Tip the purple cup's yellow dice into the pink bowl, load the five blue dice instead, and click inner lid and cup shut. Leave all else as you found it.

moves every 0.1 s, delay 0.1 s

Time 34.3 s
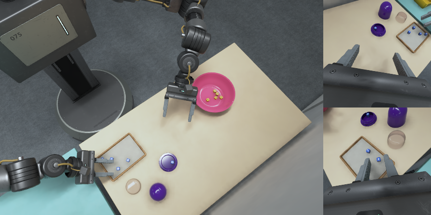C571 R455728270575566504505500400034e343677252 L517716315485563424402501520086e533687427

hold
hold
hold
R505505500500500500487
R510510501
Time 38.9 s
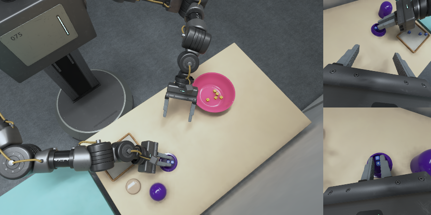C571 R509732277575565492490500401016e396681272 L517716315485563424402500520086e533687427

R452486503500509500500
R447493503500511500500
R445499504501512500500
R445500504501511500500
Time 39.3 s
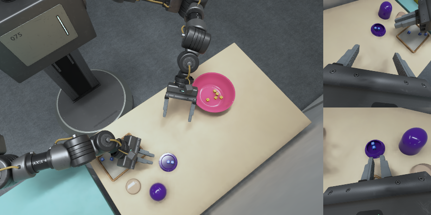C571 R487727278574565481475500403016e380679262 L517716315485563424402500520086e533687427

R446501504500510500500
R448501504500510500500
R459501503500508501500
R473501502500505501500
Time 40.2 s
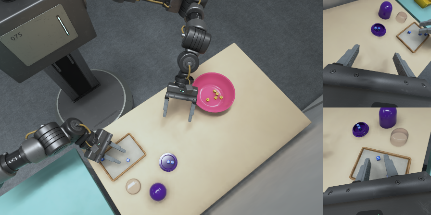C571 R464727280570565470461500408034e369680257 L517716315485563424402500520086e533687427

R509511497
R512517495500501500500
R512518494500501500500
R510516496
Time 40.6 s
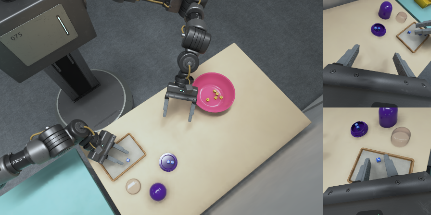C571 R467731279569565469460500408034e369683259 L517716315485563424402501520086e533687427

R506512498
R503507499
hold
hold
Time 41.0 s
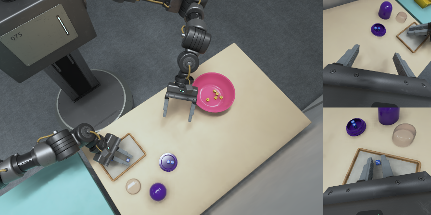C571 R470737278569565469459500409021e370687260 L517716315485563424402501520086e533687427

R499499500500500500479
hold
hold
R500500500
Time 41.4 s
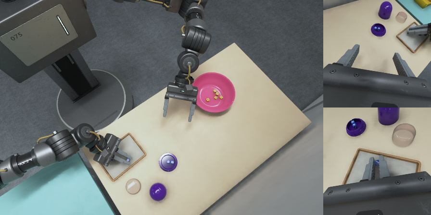C571 R470736278569565469459500409011e370687260 L517716315485563424402501520086e533687427

R500499500
R501492500
R505484500500499500500
R520480500500496500500
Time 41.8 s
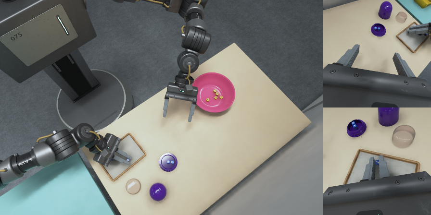C571 R470734278569565469459500409011e370686260 L517716315485563424402501520086e533687427

R536482500500491500500
R550488499500487500500
R555495499500486500500
R555500499500485499500
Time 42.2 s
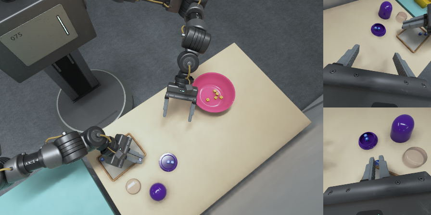C571 R486729277572566479472500404011e378681261 L517716315485563424402501520086e533687427

R551503500500486499500
R539506499500489499500
R526507500500493500500
R512505500
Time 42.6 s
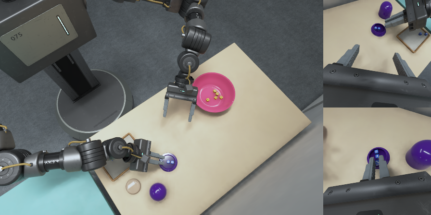C571 R504730277575565492489500401011e390680267 L517716315485563424402501520086e533687427

R504502500
hold
hold
hold
R500504500499500499500
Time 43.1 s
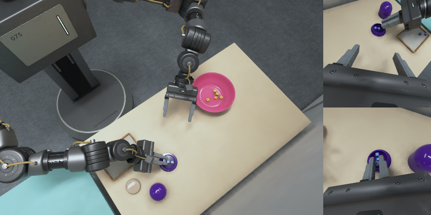C571 R506731277575565493490500401011e393680269 L517716315485563424402501520086e533687427

R500507500
R499509500
R499508499500500500510
R499506500500500500505
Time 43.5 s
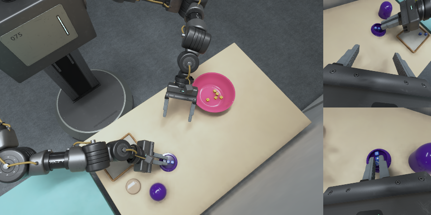C571 R506733277576565492490500401011e392681269 L517716315485563424402500520086e533687427

R500502500
hold
R500498500
R497493500
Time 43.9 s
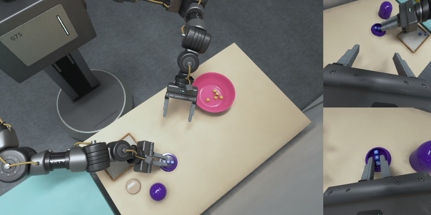C571 R506735277576565492490500401016e392682270 L517716315485563424402501520086e533687427

R492488500500501500500
R476488501500503500500
R460492503501505501518
R449496503501506501500
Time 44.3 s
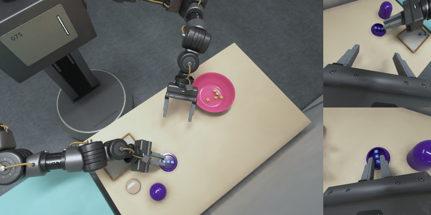C571 R502731277576565491488499401016e389681267 L517716315485563424402500520086e533687427

R447496504500506501500e462497480
R446497504500506501500
R446497504500506501500
R446498504501506501500
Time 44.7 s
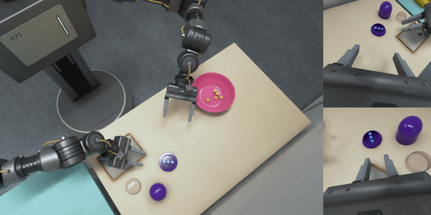C571 R481729279574565484480500402034e374680259 L517716315485563424402500520086e533687427

R446497504501506501500
R448497504500506501500
R451497504500506501500
R462498503500505501500
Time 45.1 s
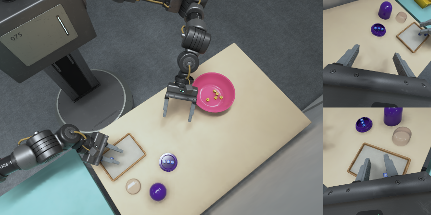C571 R459728280572566478472500404034e360679255 L517716315485563424402500520086e533687427

R474499502
R487500501
hold
hold
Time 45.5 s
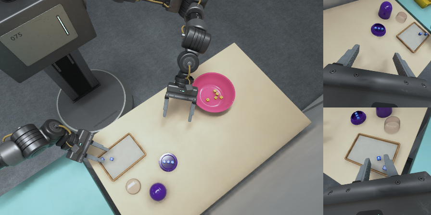C571 R448727282571566475467500405034e354677253 L517716315485563424402501520086e533687427

hold
R505506498500501500487
R509511496501502500500
R513516495501503500500
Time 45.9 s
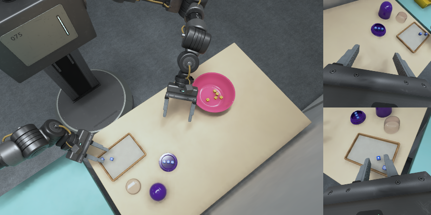C571 R448728281570567475467499406034e354678254 L517716315485563424402501520086e533687427

R513518495
R510516497500502500500
R506512498
R502506499
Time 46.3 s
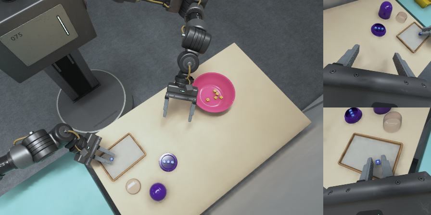C571 R453735279569567473464500407021e356684255 L517716315485563424402500520086e533687427

R500503499
hold
R500500500500500500479
hold
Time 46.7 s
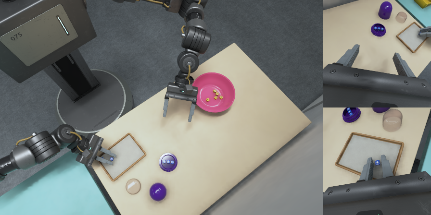C571 R454737279569567473463500407021e356686256 L517716315485563424402501520086e533687427

hold
hold
R500498501
R501492501
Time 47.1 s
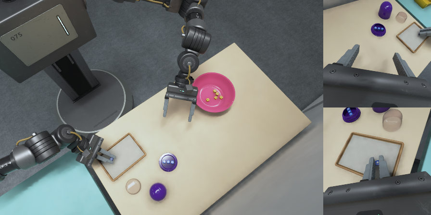C571 R454737279569567473463500407011e356686256 L517716315485563424402501520086e533687427

R504485501500499500500e509483497
R519480500500497500500
R535481501500495500500
R547488502500494501500
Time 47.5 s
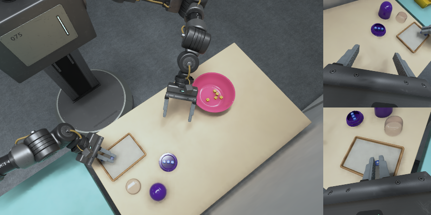C571 R457732279570567474465500406011e359681255 L517716315485563424402501520086e533687427

R552495502500493500500
R554498502500493500500
R554499502500492499500
R554499502500492499500
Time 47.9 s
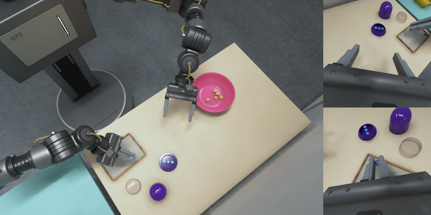C571 R477729280571568481474500403011e374679259 L517716315485563424402501520086e533687427

R554500501500493499500
R554502501499493499500
R550505502499493499500
R538507501500495500500
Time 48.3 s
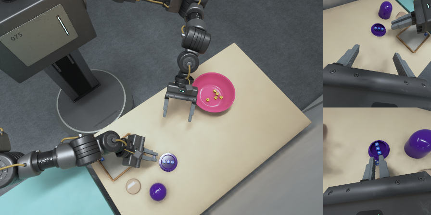C571 R499729280573567489484500401011e389678267 L517716315485563424402501520086e533687427

R524507501500497500500
R511505500
hold
hold
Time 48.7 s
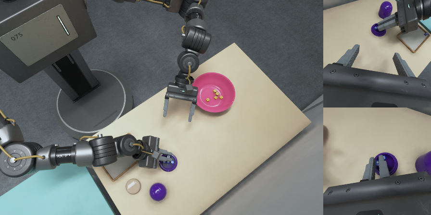C571 R511731281573567492490500401011e398678273 L517716315485563424402501520086e533687427

R499500500
hold
R499502500
R499504500
R499507500
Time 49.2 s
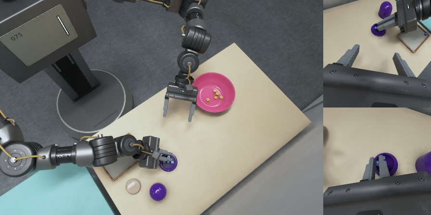C571 R511732281574567492490500401011e398678273 L517716315485563424402500520086e533687427

R500508500500500499500
R500506500500500499510
R500502500500500500505
hold
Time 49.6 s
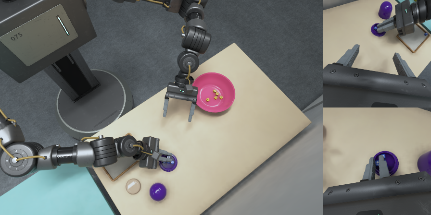C571 R511735281574567492490500401011e398681273 L517716315485563424402500520086e533687427

hold
R498497500500499500500
R495491500
R484488499500495500500
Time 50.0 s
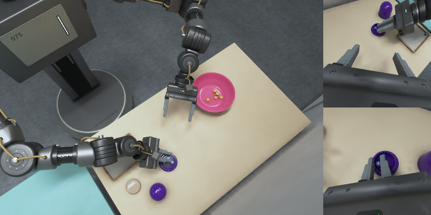C571 R510734281574567493490500400016e398680273 L517716315485563424402500520086e533687427

R467491498500489500500
R453495496500485500518
R446497496500484500500
R445497497500483500500
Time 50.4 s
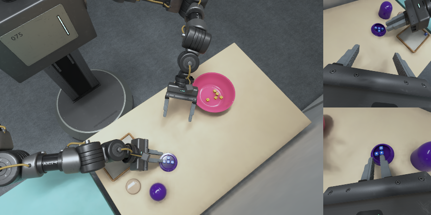C571 R499731280574567502502500400016e387678265 L517716315485563424402500520086e533687427

R445497498500482500500
R445497497500482501500 L500500501
R445497497501483501500
R444497497501482501500
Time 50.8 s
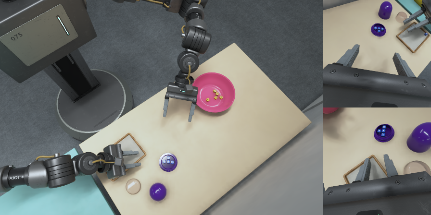C571 R474729279571567521529499404034e361676255 L517716315485563424402500520086e533687427

R443497497500482500500e454488490
R444497496500483500500
R446497497500483501500
R454498497501485501500
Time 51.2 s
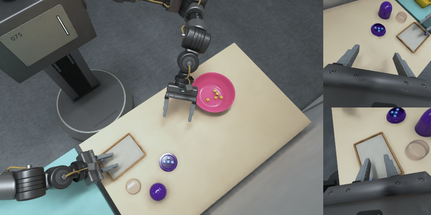C571 R454728278565567535548499412034e347672252 L517716315485563424402500520086e533687427

R466498498501489501500
R480499499500493500500
R491500500
hold
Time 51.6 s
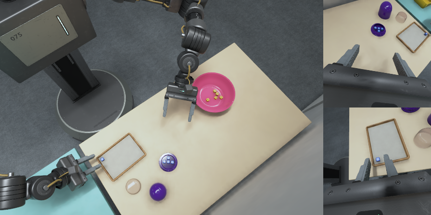C571 R440727277558568545561500421034e337669251 L516716315485563424402501520086e533687427

hold
hold
R504505503501500500483
R508511506501501501500
R511517508500501501500
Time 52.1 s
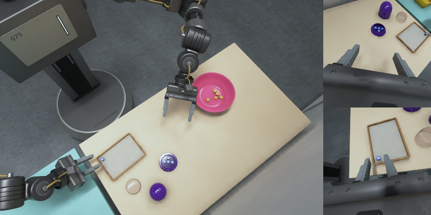C571 R440728277558568545562500421031e337670251 L517716315485563424402501520086e533687427

R511517508
R508516506
R505512504
R502506502
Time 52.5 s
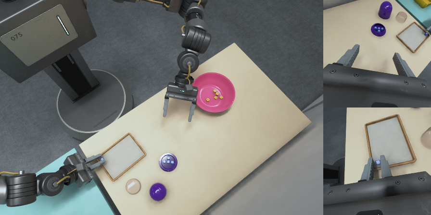C571 R444734280558568545561501421017e342674252 L517716315485563424402500520086e533687427

hold
hold
R500500500500500500483
hold
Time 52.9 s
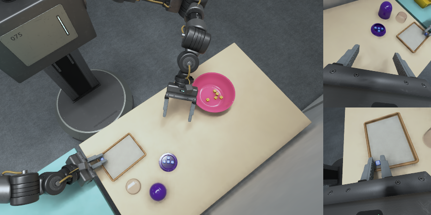C571 R444736281558568545561500421017e343675252 L517716315485563424402501520086e533687427

hold
hold
R500499500
R500492500
R504485499500501500500
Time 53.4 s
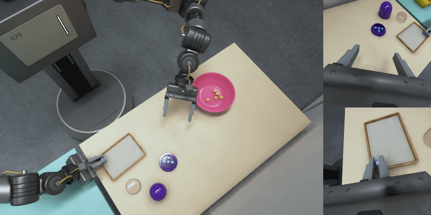C571 R444736281558568545561500421011e343675252 L517716315485563424402501520086e533687427

R518481498500505500500
R534482497500510500500
R544488496500515500500
R549494495500518500500
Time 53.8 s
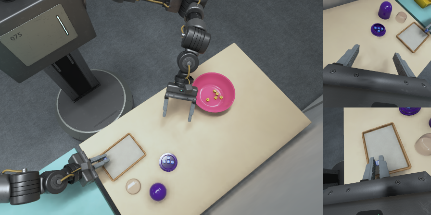C571 R451730280561568541556501417011e347673252 L516716315485563424402501520086e533687427

R552499494500518499500
R555500494500518499500
R556500494499519500500
R557500494499519500500
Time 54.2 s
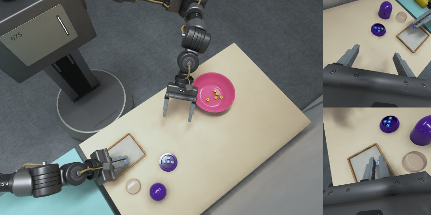C571 R472728277569568526534501406011e362675255 L516716315485563424402501520086e533687427

R555500494499519500500
R553501493500518500500
R550502493500518499500
R545505494499516499500
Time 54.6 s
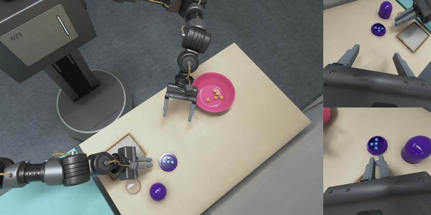C571 R494728275573568507509501400011e382675262 L517716315485563424402501520086e533687427

R534508496499513500500
R523508497499509500500
R511506498
hold
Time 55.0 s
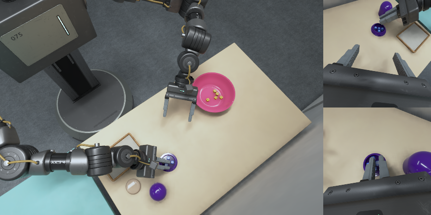C571 R510731273573568493490500400011e397677272 L517716315485563424402500520086e533687427

hold
hold
hold
R500503500
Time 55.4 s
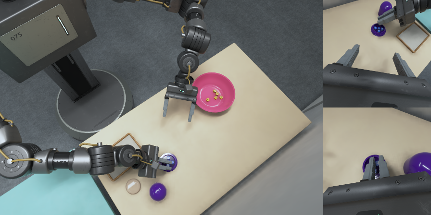C571 R510731273573568493490500401011e397677272 L517716315485563424402501520086e533687427

R499506500
R499507500
R500507500500500500510
R500504500500500500506
